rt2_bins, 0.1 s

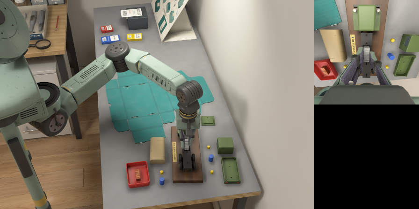R 667 -235 77, 0 -1 -100, 88 -47 0, 15. Base. Camera 145 -1025 1183, 33 64 -69, 88 -47 -2

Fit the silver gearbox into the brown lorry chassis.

0 128 128 126 128 128 128 235 128 128 128
